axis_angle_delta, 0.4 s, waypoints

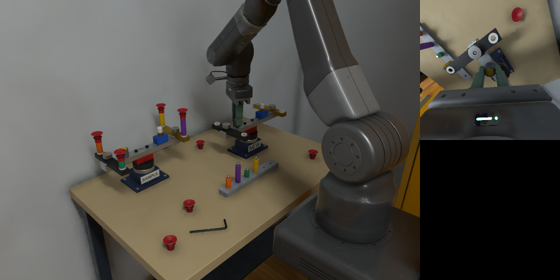R 538 -172 931, 0 0 -100, 86 -51 0, 24. Base. Camera -165 622 1380, 65 -62 -44, -70 -72 -2

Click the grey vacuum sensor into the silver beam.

position: -0.1 0.1 -1.4; rotation: 0.94 0.17 -0.30 0.1; gripper: 0.0
base: 0.0 0.0 0.0
